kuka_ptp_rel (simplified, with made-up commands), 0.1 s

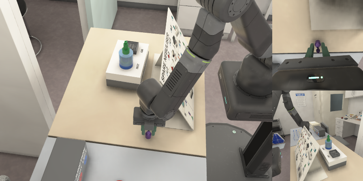R joints -33 54 98 0 29 125, 471 187 836, -1 0 -100, -100 4 0, 26. Torso joints 524. Base. Camera 511 755 1737, 1 -65 -76, -100 -3 1

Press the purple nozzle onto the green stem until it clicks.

PTP_REL {A1 -0.01, A2 0.06, A3 -0.03, A4 0.01, A5 -0.02, A6 -0.01}
GRIP(9.1)
